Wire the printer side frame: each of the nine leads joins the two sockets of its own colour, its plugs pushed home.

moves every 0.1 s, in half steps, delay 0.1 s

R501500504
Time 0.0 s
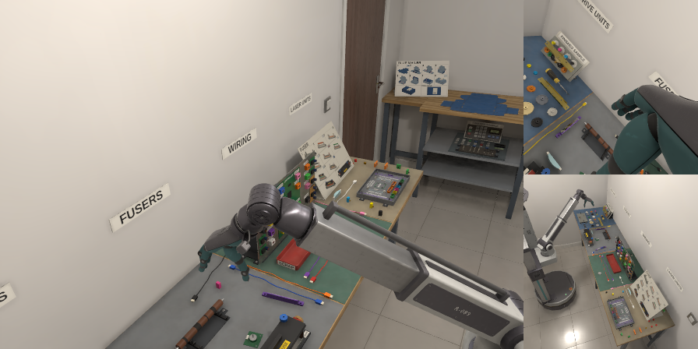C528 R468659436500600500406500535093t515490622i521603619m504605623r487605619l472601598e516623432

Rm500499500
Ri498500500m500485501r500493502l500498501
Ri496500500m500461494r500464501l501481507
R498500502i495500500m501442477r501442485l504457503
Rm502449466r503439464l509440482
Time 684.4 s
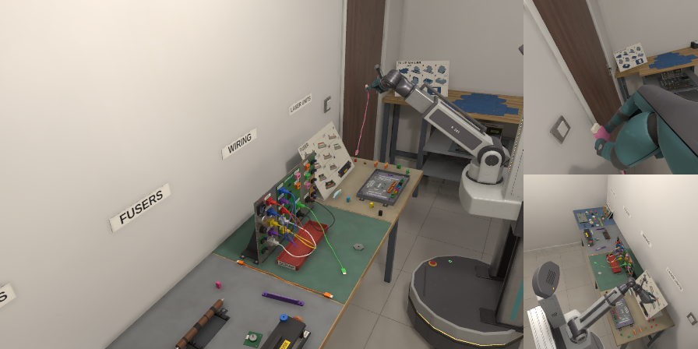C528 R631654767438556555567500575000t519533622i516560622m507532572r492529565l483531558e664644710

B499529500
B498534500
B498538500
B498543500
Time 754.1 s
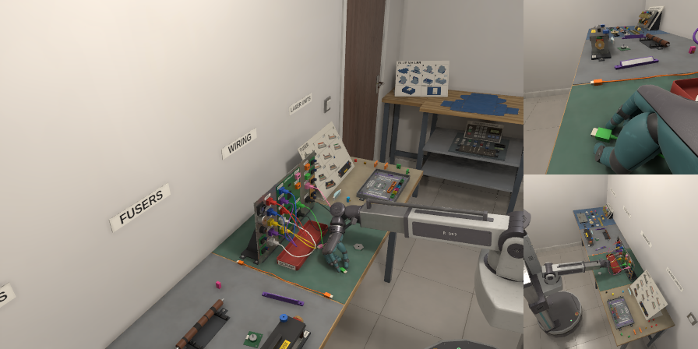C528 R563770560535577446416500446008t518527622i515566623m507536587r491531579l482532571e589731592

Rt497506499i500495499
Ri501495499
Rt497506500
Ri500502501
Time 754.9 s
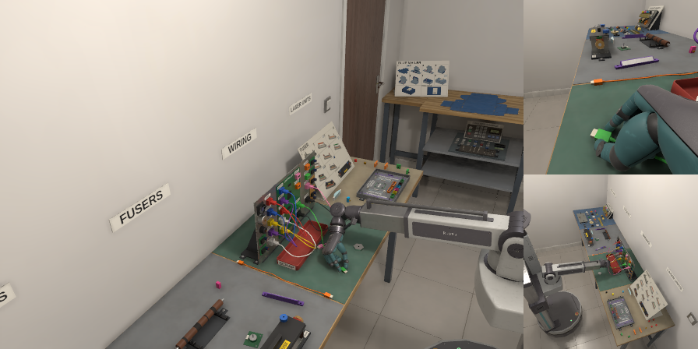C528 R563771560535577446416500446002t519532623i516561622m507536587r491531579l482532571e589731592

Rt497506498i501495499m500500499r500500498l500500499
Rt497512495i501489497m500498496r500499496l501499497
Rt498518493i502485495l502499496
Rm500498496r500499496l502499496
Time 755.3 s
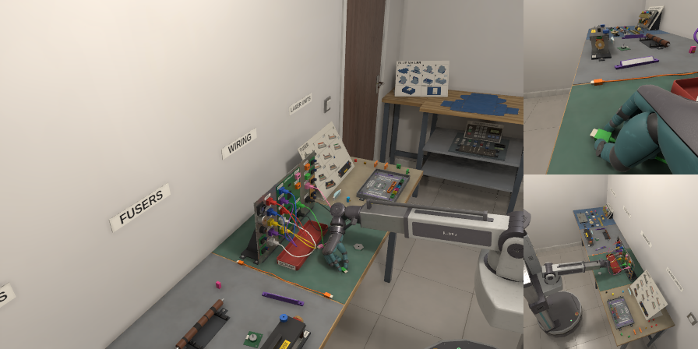C528 R563771560535577446416500446000t519533622i516559622m507535584r492531576l482531568e589731592

R500506498i502486496m500498496r500499496l502499496
R500496502t498516494m500498496r500499496l501499496
R499482504m500499496r500499496l501499496
R496466509t499514496i502488497m500499496r500499496l501499496
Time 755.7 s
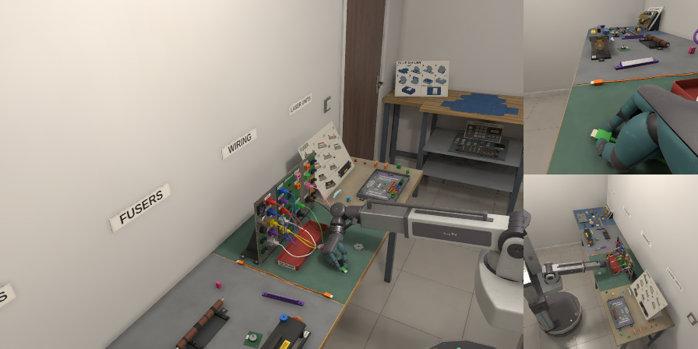C528 R563769560534577446416500446000t517533621i516559622m507533579r492530572l484530562e589730592

R496458511t500509497i501494498m500499496r500499496
R497466509t501507498i501496499m500499496r500499496l500500498
R497478507m500500497r500499496l500501499
R497490505
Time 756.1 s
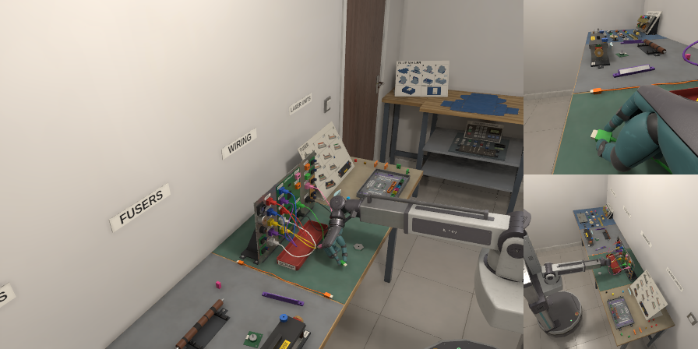C528 R563762562534577446416500446000t517533622i516560622m507532574r492528568l483530559e589724594

Rm500501498r500500497l500501500
R500500500
hold
R500498502500502500500t501508497i500494498r500501498
R502492514500510500500t501509497i500493498m500500499
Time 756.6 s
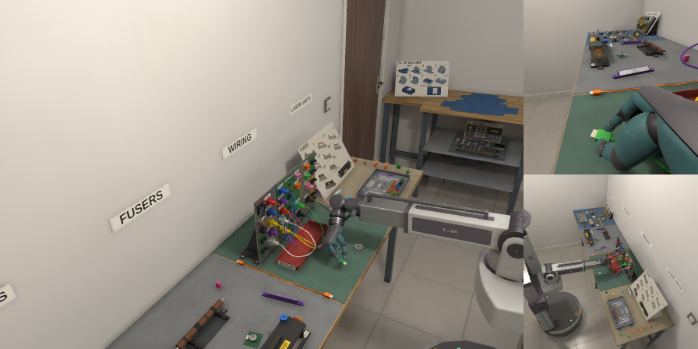C528 R563762562534577446416500446000t517533622i516560622m507533572r492528566l483531558e589723594

R507482527500522500500t502510497i501491498r500500497l501500500
R508476535500532500500m500500498l501500499
R511472539500536500500
R511472541500536500500
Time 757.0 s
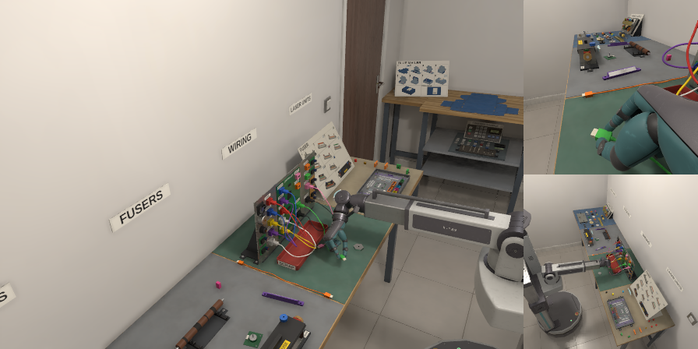C528 R564757567524577440407500462000t519534622i516560622m507533571r492529565l483531557e599719597

R511474541500536500500
R511474539500538500500t500511497i501491498
R511472537500538500500t500510497
R511472537500538500500t500511497
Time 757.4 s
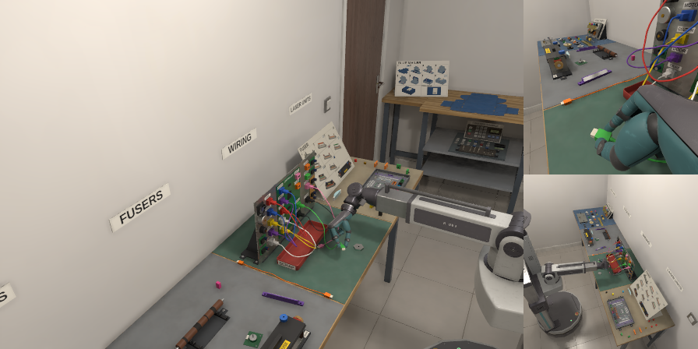C528 R566751576506577436401500490000t519534622i516560622m507533570r492528564l483531557e611714598

R511474537500538500500t500510497i501492498
R511474537500536500500t500512496i501490497
R511474537500536500500t501514495i502488497
R510474535500538500500t500512496i501489497
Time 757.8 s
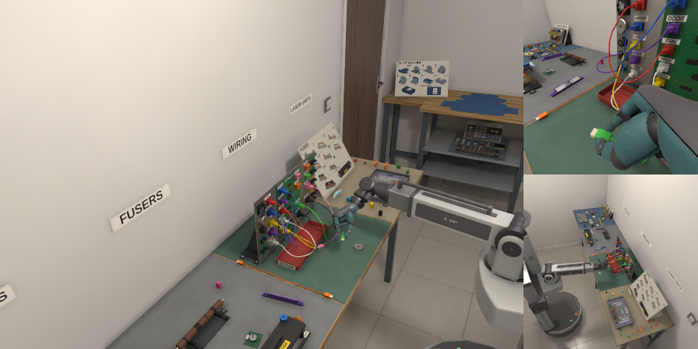C528 R568745584489576437402500518000t519534622i516560622m507533570r492528564l483531557e621709597

R510474535500538500500t501513495i502487496
R509474537502536500500t501515494i503485495
R507474537500536500500t501517493i503483494
R505474538500538500500t501519492i503481494
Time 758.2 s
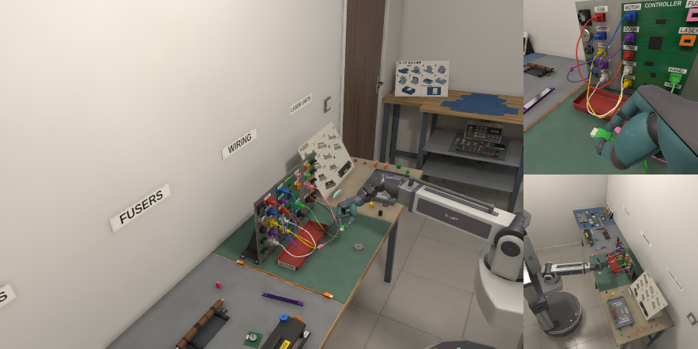C528 R569740591473577441409500541000t519534622i516560622m507533570r492528564l483531557e627706594

R503476540500538500500t501520492i503480493
R501478540502538500500
R499480541502538500500
R495478541500538500500
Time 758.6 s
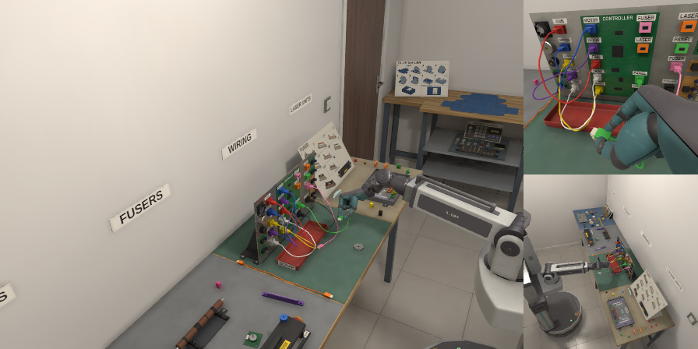C528 R570734601456577453427500568000t520535622i517560622m507533570r492528564l483531557e632700590

R494480544500538500500
R491482542500538500500
R489484543502536500500
R485484543502536500500
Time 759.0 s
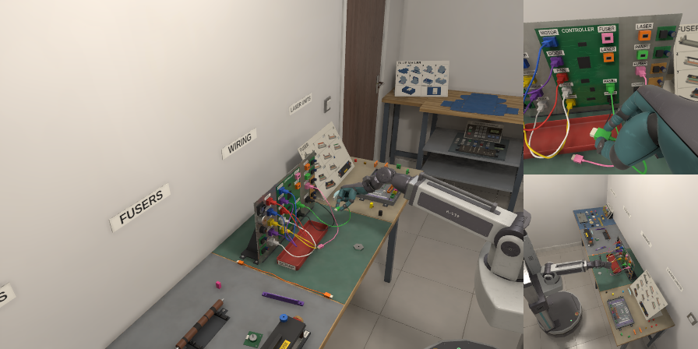C528 R568730609446576465446501584000t520535622i518560622m507533570r492528564l483531557e631698589

R485486543500538500500
R485488543500538500500
R483488542502538500500
R483488542502538500500
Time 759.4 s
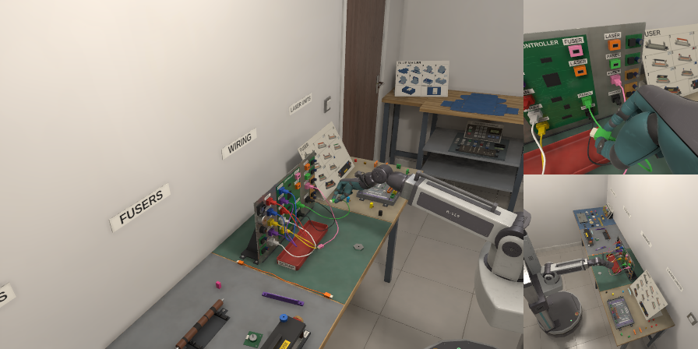C528 R566727619438576481471500596000t520535622i518560622m507533570r492528564l483531557e626695588

R483488542500538500500
R483488544500538500500
R482488544500538500500
R481488542500538500500
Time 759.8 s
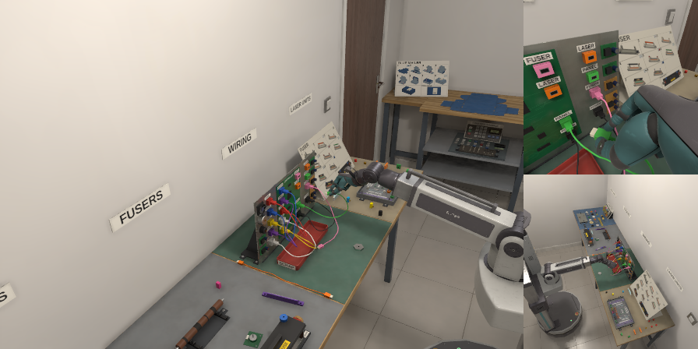C528 R562723630435576501502500600000t520535622i518560622m507533570r492528564l483531557e615692588

R481488542500538498500
R482488544500538498500
R482488546502538500500
R480488546502538500500
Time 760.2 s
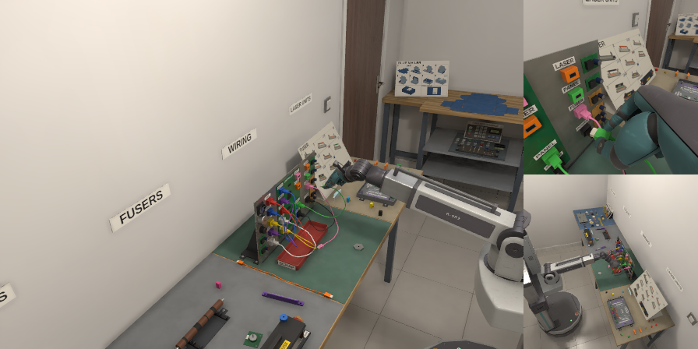C528 R558720640439577519530500595000t520535622i518560622m507533570r492528564l483531557e602689591

R478488547500536500500
R469494544500528500500t502519492
R463498541500518500500t502513495i501486496m500500499r499500498
R465502531500510500500t500508497i500491497
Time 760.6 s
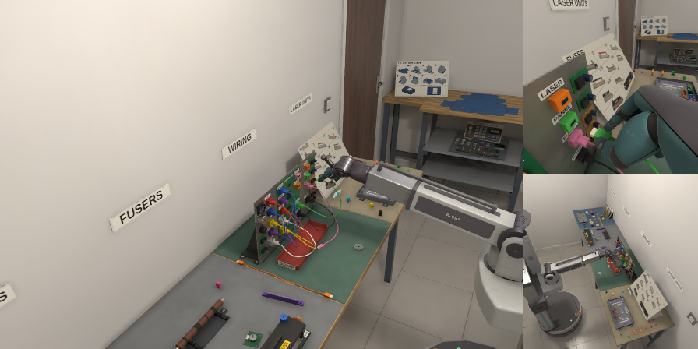C528 R553718650445577533551500586000t520534622i518560622m507533570r492528564l483531557e588687597

R475502519
R487502508
Rt499509497i501491498
hold
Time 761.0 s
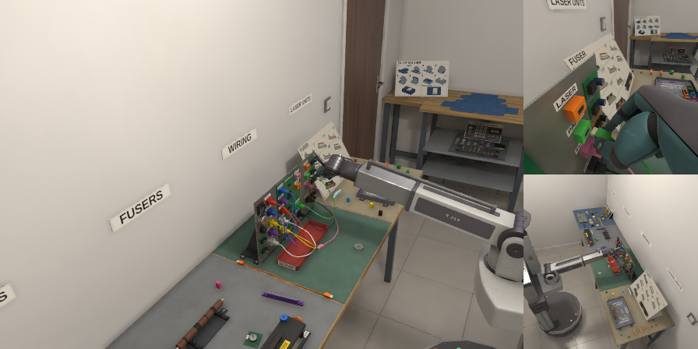C528 R549719654446577534554500584000t520534622i516560622m507533570r492528564l483531556e584687599

hold
hold
hold
R498500502504494497500
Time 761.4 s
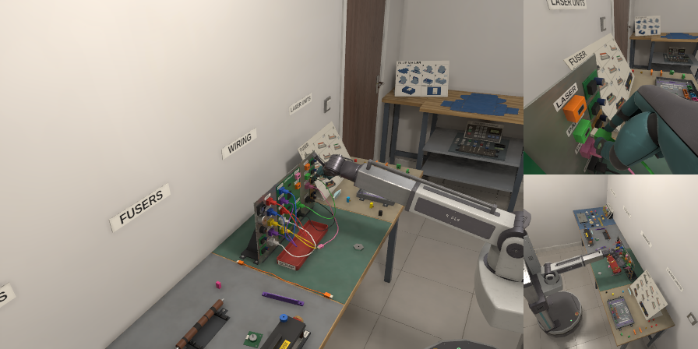C528 R549719654446576534554500584000t520534622i516560622m507533570r492528564l483531556e584687599

R497502505506490497500
R495502505506486497500
R495502505508486497500
R495502505506492497500
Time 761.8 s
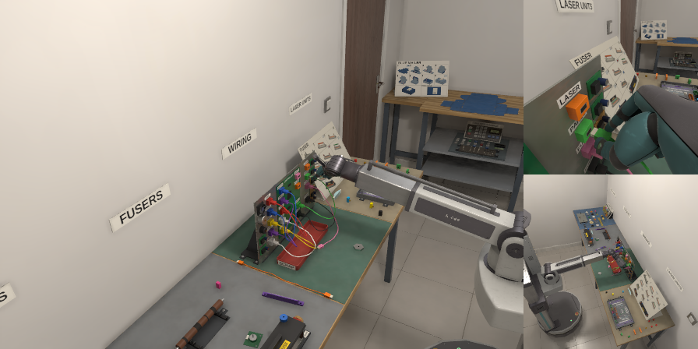C528 R548719655445576533547496588000t520534622i516560622m507533570r492528564l483531556e586689599

R495502505
R495502505
R496500503
R496498503501500496500
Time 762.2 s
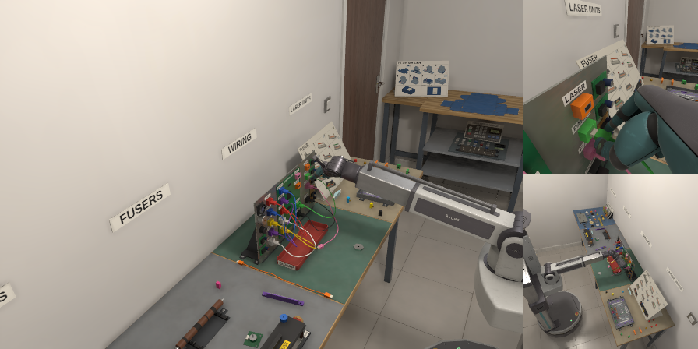C528 R547719655445576533545494589000t520534622i516559622m507533570r492528564l483531556e586689600

R494498503501498494500
R497500505498494498500
R499502504497492507500t499511497i501491498l500500501
R498502502499498514500t500513496i502489497
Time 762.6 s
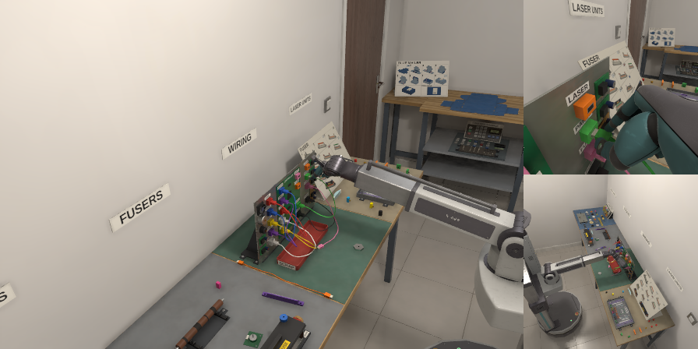C528 R547719656445577531542494590000t519533622i516559622m507533570r492528564l483531556e587689601

R498504500499506516500t500511497i501491498
R498502498498510511500
R496500499500510500500t501513496i502488497
R494498501502504489500t501515494i502486496
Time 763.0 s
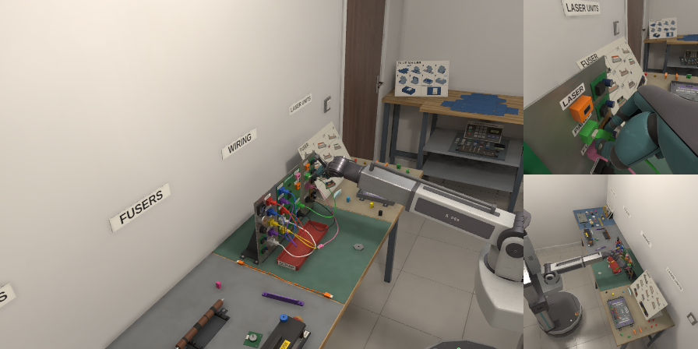C528 R547719656439573532546498589000t519534622i516560622m507533570r492528564l482530557e588690600

R494498503503496483500t501517493i502484495
R496500503503494491500t502519492i503483494
R498502502501496504500t502521491i504481493
R498504502499500506500
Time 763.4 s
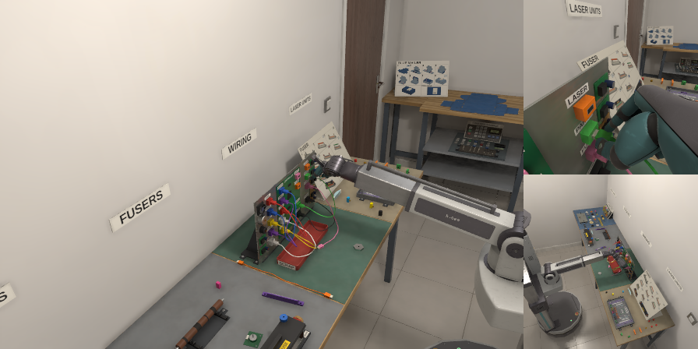C528 R546719656444576533545494589000t519534622i516560622m507533570r492528564l482530557e586689600

Rt501519492i502480493
Ri499479492
hold
hold
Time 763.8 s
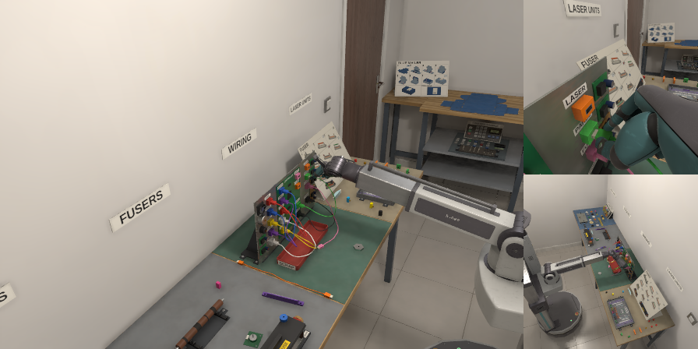C528 R546719656442575533545495589000t519535622i516560622m507533570r492528564l482530557e586689600

hold
Rt503519492i503480493
hold
R498502500499506508500
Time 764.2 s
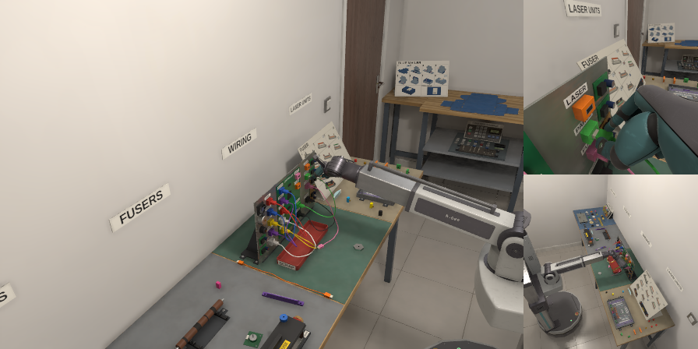C528 R546719656442575533545495589000t519535622i516560622m507533570r492528564l482530557e586689600

R498504500497514517500
R498506500502512522500
R498506500509506525500
R500506500515502526500
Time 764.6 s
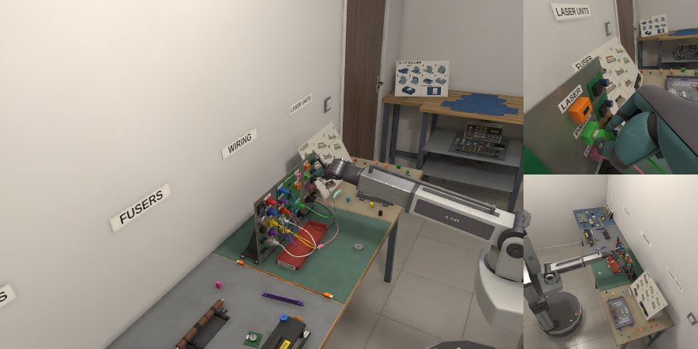C528 R546719655436567538551500586000t519535622i516560622m507533570r492528564l482530557e587691599

R498506502517500525500
R498506500515500526500
R498504500514500524500
R496506501513504518500
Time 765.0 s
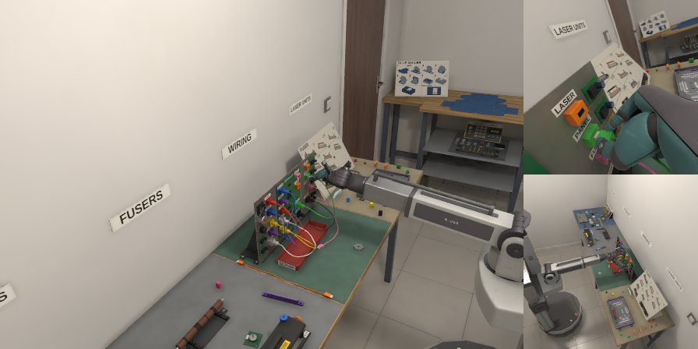C528 R546720655424547546552500586000t519535622i516560622m507533570r492528564l482530557e592701595

R494504499514508512500
R494504503507500507500
R495502507498490502500
R495498505490496500500
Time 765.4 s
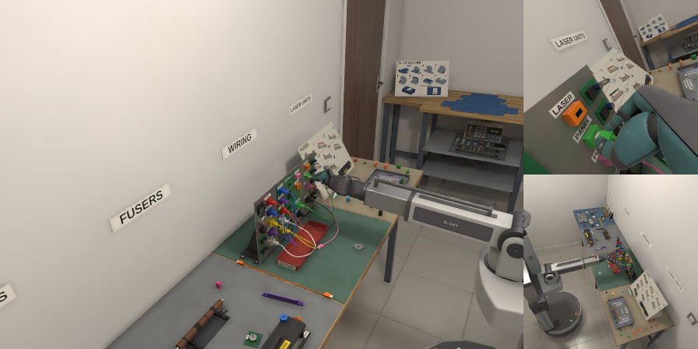C528 R546720656422540547551499586000t519535622i516560622m507533570r492528564l482530557e593705594

R491496504483510497500
R490498502487510496500
R492500503496496499500
R493502507507486503500
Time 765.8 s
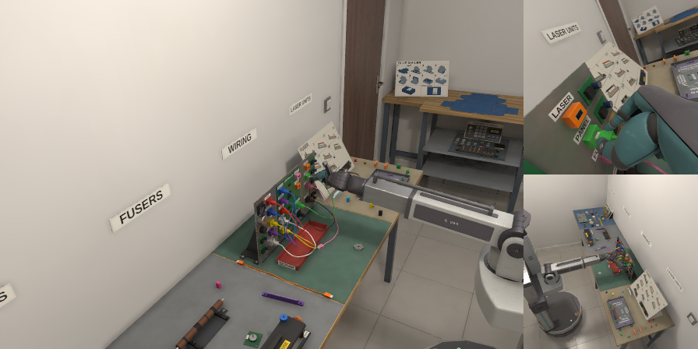C528 R546720655424545547555505584000t518535622i516560622m507533570r492528564l482530557e591701595

R495504507515486505500
R492504503509498504500
R490504500494514503500t500520492
R490500502492512499500
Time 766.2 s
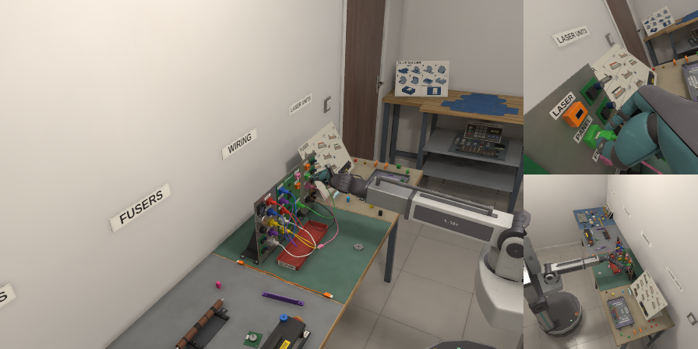C528 R546720656421541546551502586000t518535622i516560622m507533570r492528564l482530557e594704595

R491500504497498496500
hold
R493502505502496498500
hold
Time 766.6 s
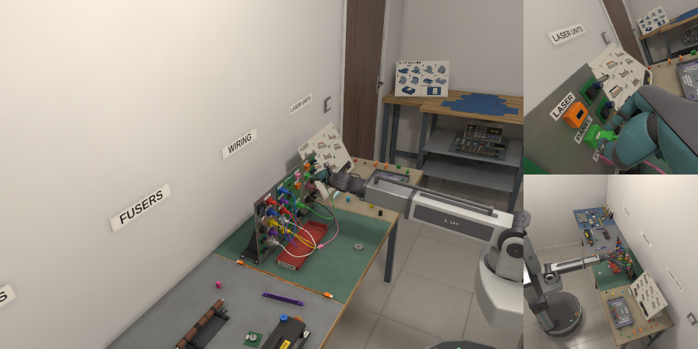C528 R546720656422543546552503585000t516535622i516561622m507533570r492528564l482530557e592703595

R494502503
hold
hold
R492502503503502504500
R490504502507504507500
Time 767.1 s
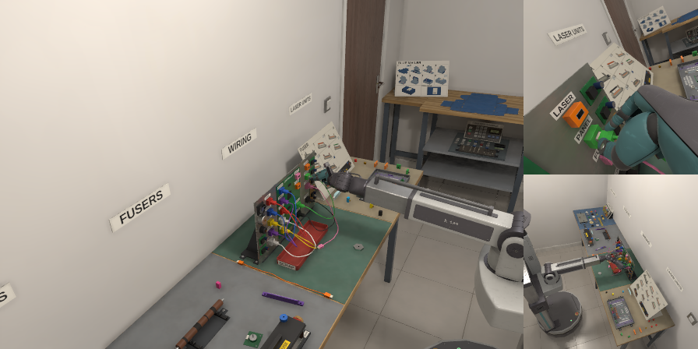C528 R546720656422543546552502585000t515535622i516560622m507533570r492528564l482530557e592703595

R491504504505498505500
R491502508498488502500
R491500508490494500500
R489498504481510497500
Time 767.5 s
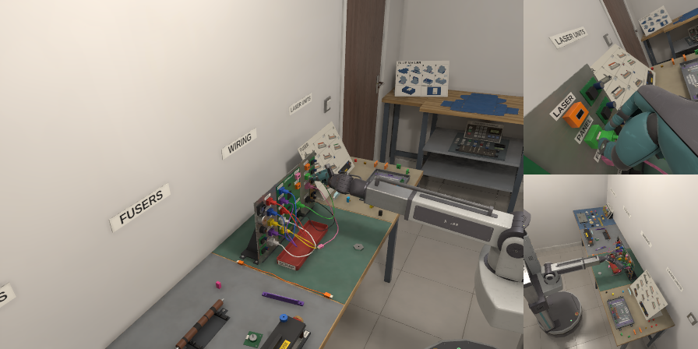C528 R546720656420540544549503587000t515536621i516561622m507533570r492528564l482530557e594703596

R488500502485510497500
R491500504495496497500
R491504508508488501500
R493506507517486505500
